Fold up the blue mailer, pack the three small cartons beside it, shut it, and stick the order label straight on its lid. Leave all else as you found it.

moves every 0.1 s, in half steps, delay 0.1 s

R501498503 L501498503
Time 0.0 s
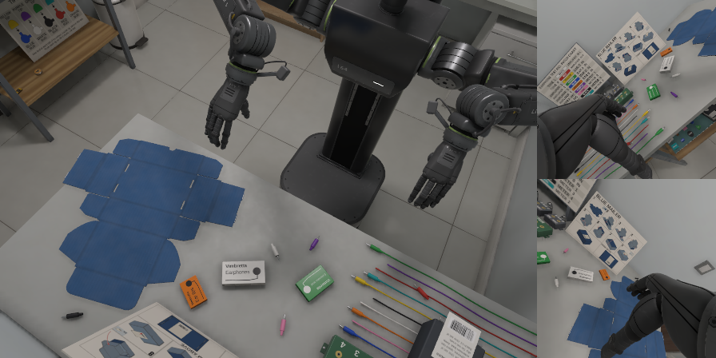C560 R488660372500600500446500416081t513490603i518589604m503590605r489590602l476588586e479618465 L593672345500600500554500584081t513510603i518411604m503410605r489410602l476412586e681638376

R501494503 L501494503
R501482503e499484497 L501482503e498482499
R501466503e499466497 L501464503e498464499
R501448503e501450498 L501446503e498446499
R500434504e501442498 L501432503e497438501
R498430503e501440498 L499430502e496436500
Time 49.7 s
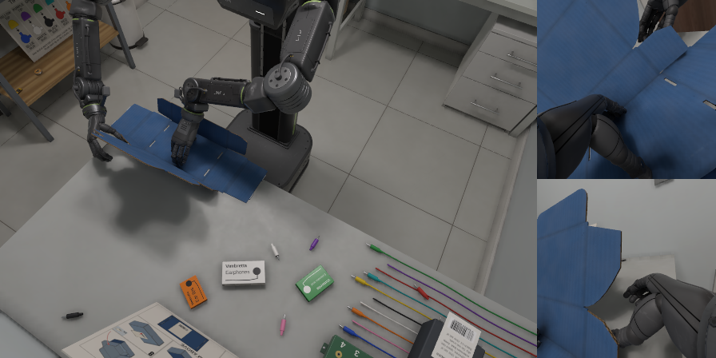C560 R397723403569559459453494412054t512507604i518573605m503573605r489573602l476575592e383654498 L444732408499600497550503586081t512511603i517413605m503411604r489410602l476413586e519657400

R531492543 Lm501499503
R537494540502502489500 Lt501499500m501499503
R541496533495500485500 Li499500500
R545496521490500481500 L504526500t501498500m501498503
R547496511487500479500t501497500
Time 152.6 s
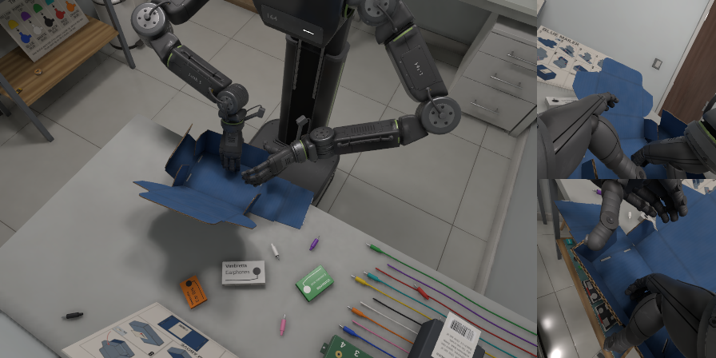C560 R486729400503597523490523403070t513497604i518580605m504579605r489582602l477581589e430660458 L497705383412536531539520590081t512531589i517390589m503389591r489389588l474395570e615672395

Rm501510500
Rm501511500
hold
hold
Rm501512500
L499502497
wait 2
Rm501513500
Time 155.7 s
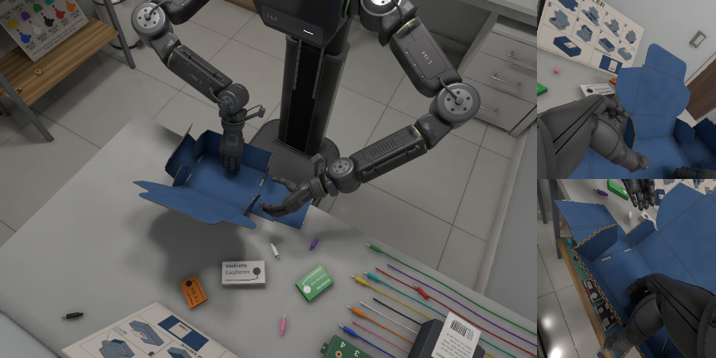C560 R487729400502597524489524403071t513497604i518581605m503580605r489582602l477581589e430659457 L510710356422542546540478589058t513498605i518427606m503428605r490426602l476419590e614656387

L503534467514498487500t500490500i500504500m500505500r500505500
R500516504 L498530464513498489500t500497500i500504500r500504500l500507501
L494528462513498489500t500497500i500504500m500503500l499504500
Ri500499500 L491526460513498489500t500497500i500502500m500501500
Rm502518499 L487526458514498487500t501488498i500505499m500503499
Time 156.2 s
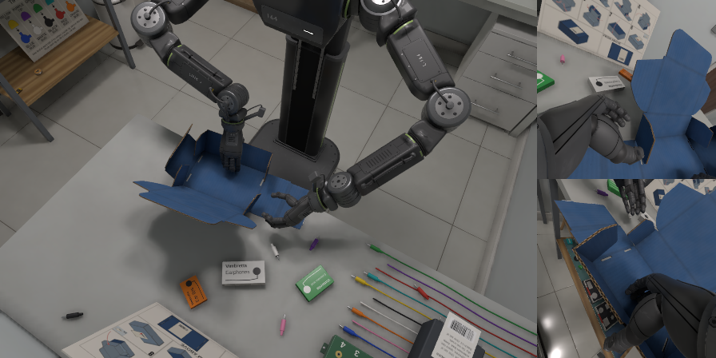C560 R487729400503597523489524403071t513497604i517581605m503580605r489582602l477581589e430659457 L510716350424543550538466586041t513488605i518434606m503435605r490435602l477432592e607657384

L483524461513500489500t500500499i500501500m500501500
L475520476509500492500t500501500
L464518495m500499500
L457516510m500499500
Ri500499501 L456516516t500502500i500498500m500497500r500498500l500498500
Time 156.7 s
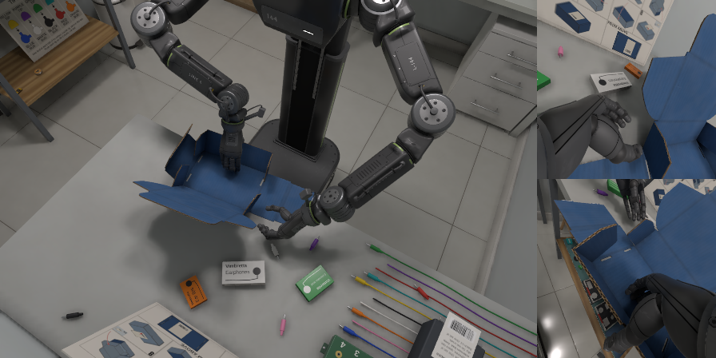C560 R487729400502597523489524403071t513497604i518581605m503580605r489582602l477581589e430659457 L505720345427543553535458584038t513486604i518435606m503436605r490435602l477433591e599659381

L460510518501496503500
L461504519503496506500t500502500i500497500r500498500
Ri500498500 L463502520504494509500t500503500i500497500m500498500r500497500l500498500
L465500521505494512500t500500501i500501500m500501500r500501500l500501500
Rm501519498 L466498522503494515500t500499500i500501500m500501500r500501500
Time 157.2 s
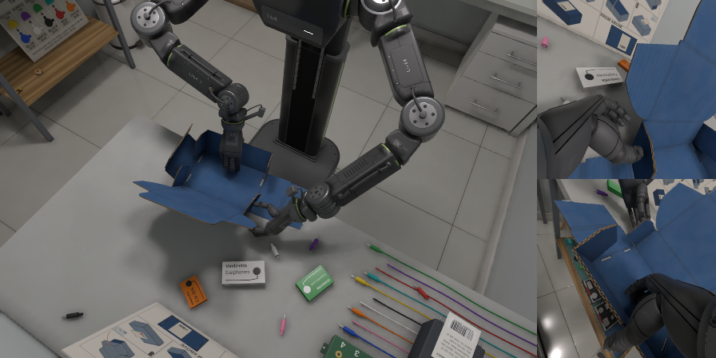C560 R487729400503597523489524403071t513497604i518581606m504580605r489582602l477581589e430659457 L497722349424540552535458584044t513489604i518432606m503433605r490432602l477430591e595661381

Ri500498500 L467498525496494519500t500497500i500503500m500503500r500503500l500504500
L474500529485494522500t500496500m500501500r500503500
L478500534473496524500t501489498i500506499m500503499r500505500l500504500
L484502532464498523500t502479495i500511498m500506499l500503500
Rm501520498 L488504530460498521500t503470490i499517496m500509498r500505500l500505500
